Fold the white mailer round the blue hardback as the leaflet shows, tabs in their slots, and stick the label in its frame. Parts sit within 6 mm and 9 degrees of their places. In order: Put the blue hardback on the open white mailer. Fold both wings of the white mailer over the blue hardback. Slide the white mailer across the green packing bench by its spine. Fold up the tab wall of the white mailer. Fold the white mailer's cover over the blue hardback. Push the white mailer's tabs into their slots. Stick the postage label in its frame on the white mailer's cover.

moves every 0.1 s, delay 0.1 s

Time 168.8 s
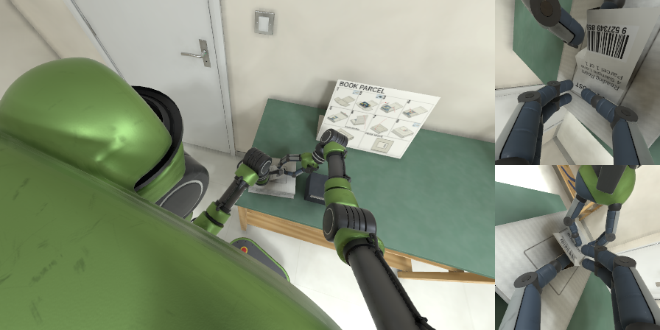C560 R535679352410543500463422551015t500481645i512514647m488513646e561622278 L515685355516575564506564424012t500514645i512485646m488485647e451651268

R504499498t500501501 Lt500524505
R508498498t500502500
R512498497500500499500t500502500
R517497497t500503499 Lt500524505
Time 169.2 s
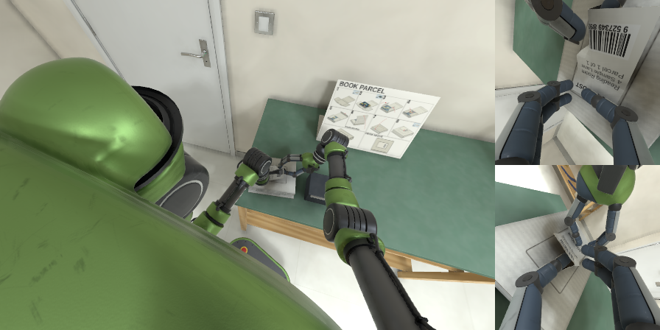C560 R536679351410543500463422551016t500481647i512514647m488514646e561622278 L515685355516575564506564424012t500514645i512485646m488485647e451651268

R521496496499500498500t500504499 Lt500525505
R519496496
R517497497
R512497498500500499500 Lt500526505
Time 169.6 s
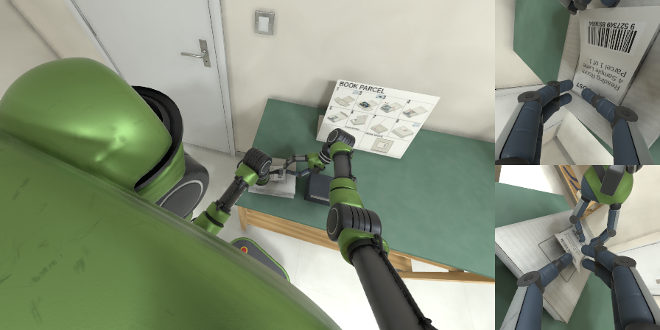C560 R542678350410544500462423552012t500485646i512514647m488514646e564622278 L515685355516575564506564424013t500515645i512485646m488485647e451651268

hold
hold
L500507498
R500500499 Lt500526504
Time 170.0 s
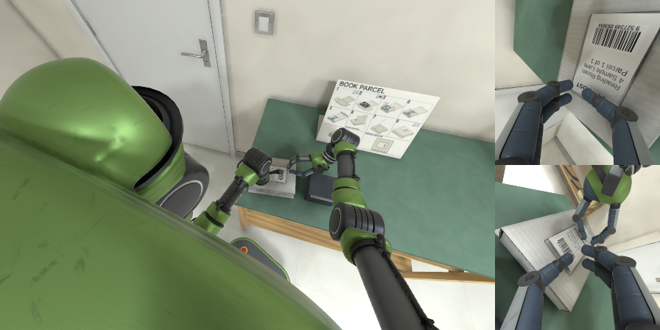C560 R545677350411545500461424552012t500485646i512514647m488514646e565621278 L515685355516575564506564424013t500515645i512485646m488485647e451651268

hold
Lt500527504
hold
hold
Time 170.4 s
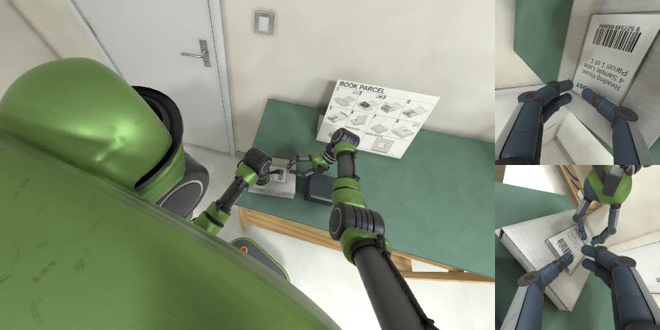C560 R545678350411545500461424552012t500485646i512514647m488514646e565621278 L515685355516575564506564424013t500515645i512485646m488485647e451651268

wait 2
Lt500527505
Lt500528505
hold
R500500500
hold
Lt500528504
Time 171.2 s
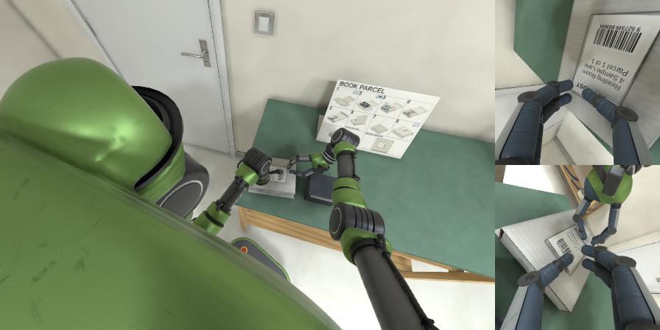C560 R545678350411545500461424552012t500485646i512514647m488514646e565621278 L515685355516575564506564424014t500516645i512485646m488485647e451651268

R500499499501499500500
R498500499506493499500 L500506498
R496500499512486497500
R494500499516481496500
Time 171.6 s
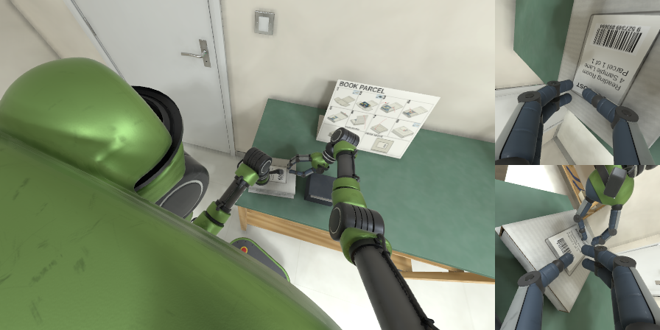C560 R544678350411546497459422547012t500485646i512514647m488514646e565621278 L515685355516575564506564424014t500516645i512485646m488485647e451651268

R493500498517479496500 L500506497t500528504
R493500498517479496500
R492501498518479496500
R492501497518479495500 Lt500527504
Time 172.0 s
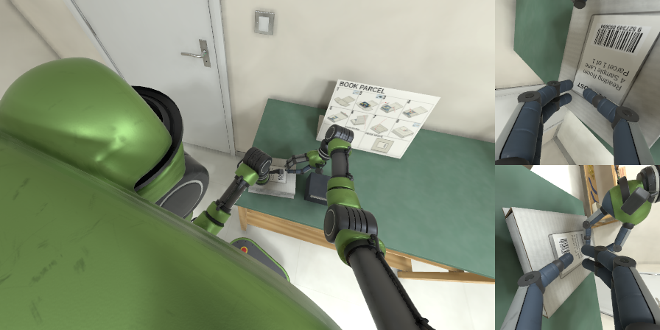C560 R542678349416552486446418519012t500485646i512514647m488514646e562623277 L515685355516575564506564424015t500517646i512485646m488485647e451651268

R490501497517480495500
R489502498516481495500
R488503499514484495500
R484506500510490493500
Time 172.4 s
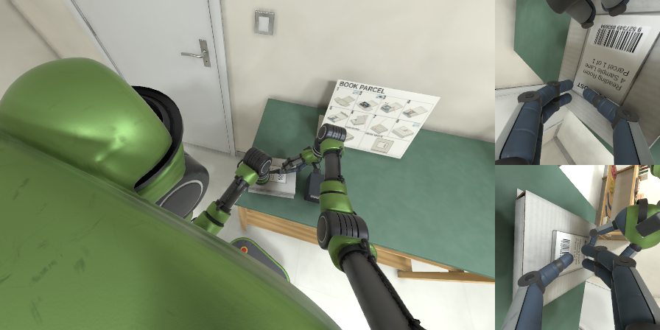C560 R539679349423560478441420489012t500485646i512514647m488514646e558627275 L515685355516575564506564424015t500517646i512485646m488485647e451651268

R480508501506495491500 Lt500526504
R479510501504499492500
R481511502503500493500
R485511501
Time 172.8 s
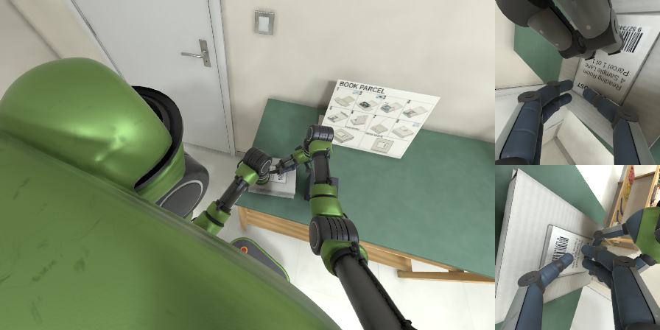C560 R533682349431569478435427479012t500485646i512514647m488514646e553629272 L515685355516575564506564424015t500517646i512485646m488485647e451651268

R490511501
R497508499
R503506498t500499500
R509504497
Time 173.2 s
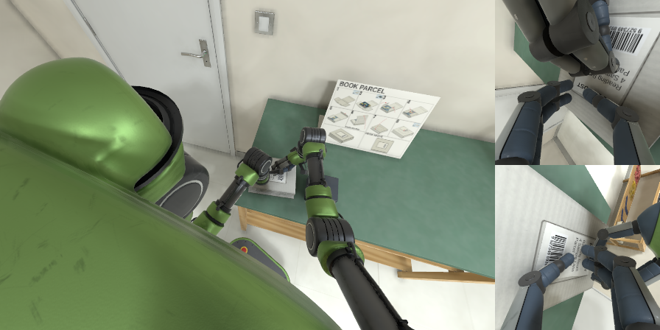C560 R530685350433571478433429478010t500487645i512514647m488514646e550630272 L515685355516575564506564424015t500517646i512485646m488485647e451651268

R513502497t500497501 Lt500525505
R516501497t500495501
R516501497t500494502
R514502497 L504506496t500525504
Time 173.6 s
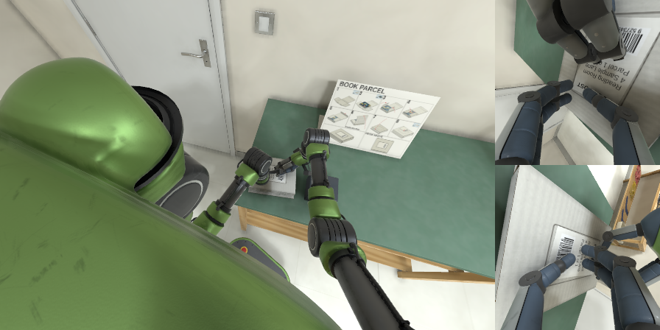C560 R534686349433571479433429478008t500488644i512514647m488514646e552630272 L515685355516575564506564424015t500517646i512485646m488485647e451651268

R512504497t500493502 L509505495
Rt500492503 L514505494
Rt500491503 L517505495
Rt500489504 L519505495
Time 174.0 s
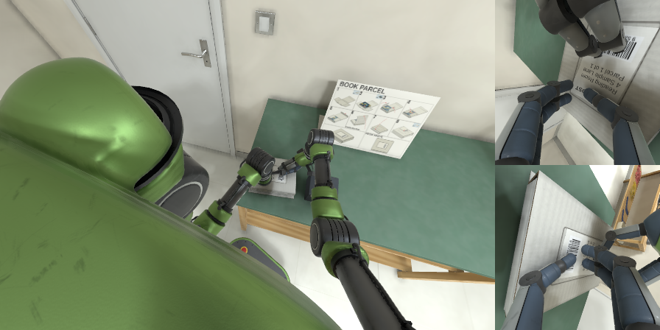C560 R537686349433571479433429478007t500490644i512514647m488514646e554630272 L518684354516575564506564424016t500518646i512485646m488485647e452652270

Rt500488504 L519506496t500523503
Rt500487504 L520506496t500522503
R502502498t500487504 L518505497
R504495498t500486504 L512497498t500521503
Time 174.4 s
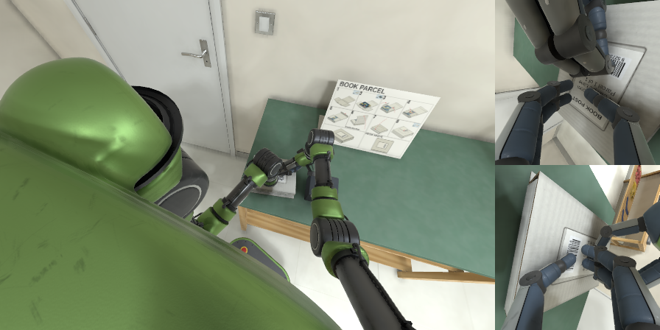C560 R537686349433571479433429478008t500489644i512514647m488514646e554630272 L524684353516575564506564423017t500519646i512485646m488485647e454652273

R506487498t500481504i500504500m500504500 L503489500500500500500t500525502i500495500m500496500
R509479495501500500500t500475503i500509500m500509501 L492483500502498501500t500527501i500492500m500492500
R512474492504500501500t500478501m500509500 L480480500505496504500
R518469486508499501500t500486499m500506500 L467479499509493506500t500513499
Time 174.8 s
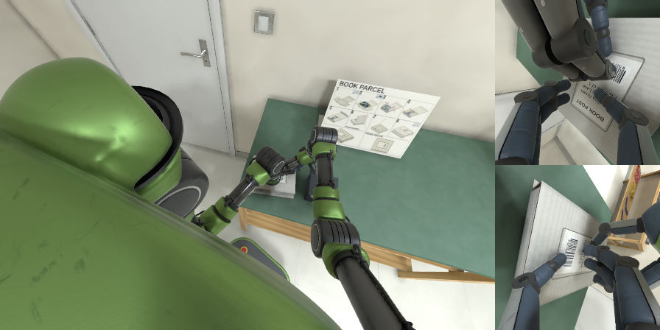C560 R539681348433571479433429478032t500470648i512519647m488519647e553631270 L523680353515575565506565424041t500538648i512480646m488480647e454652274

R524466482512498502500t500504499 L458479500513491508500t500498499m500498500
R528465479514497502500t500512499 L453479501515490510500t500483499
R529468479514497502500t500512499 L453480502515490510500t500480499
R521478485510498502500t500508499 L457482502514490510500t500484498
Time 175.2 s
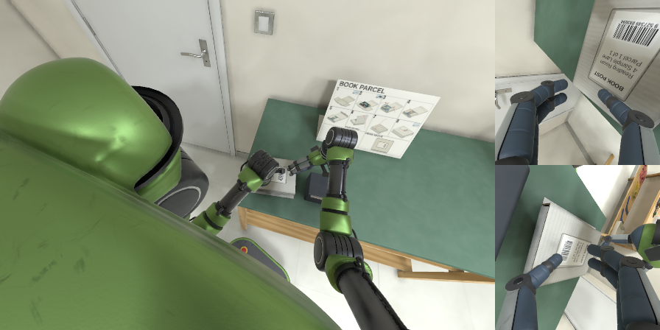C560 R547670343432572488434432466035t500471647i512523647m488523647e556636262 L509673354501565576506575435042t500536647i512477647m488477647e448651269

L462485502512491508500
L471489501509493506500
L480492501506495504500
L489495500504497503500
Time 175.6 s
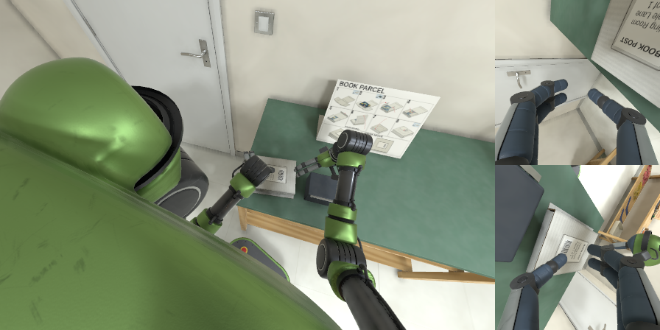C560 R551666340431572492436434461030t500476646i512523647m488523647e558639258 L496668355488555583505584445030t500524645i512477647m488477647e442649263

R500499499
L498499499
hold
hold
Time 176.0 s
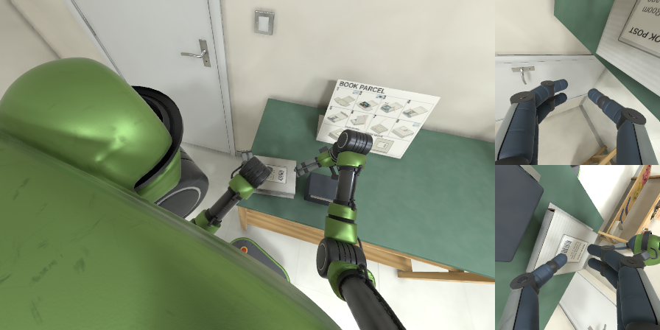C560 R551666340431572491436434461030t500476646i512523647m488523647e558639258 L494667355485552584504585448030t500524645i512477647m488477647e441649262

hold
hold
hold
hold
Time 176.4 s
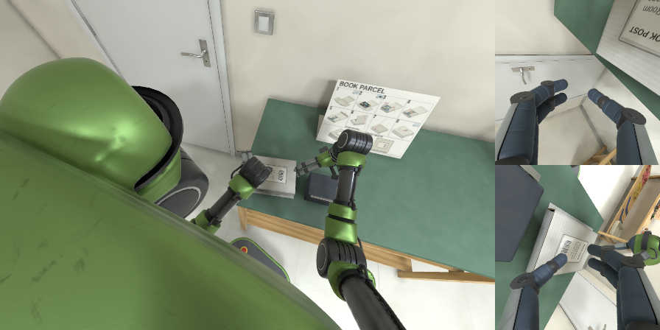C560 R551666340431572491436434461030t500476646i512523647m488523647e558639258 L494667355485552584504585448030t500524645i512477647m488477647e441649262

hold
hold
hold
hold
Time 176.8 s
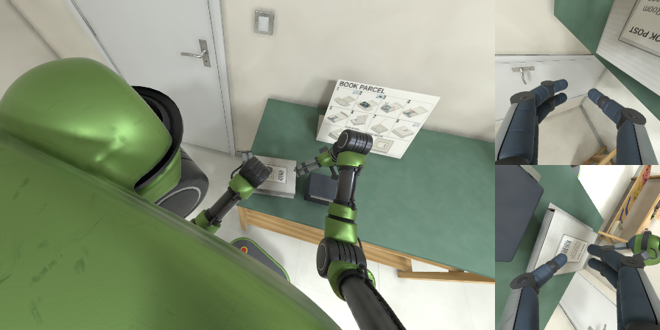C560 R551666340431572491436434461030t500476646i512523647m488523647e558639258 L494667355485552584504585448030t500524645i512477647m488477647e441649262

done
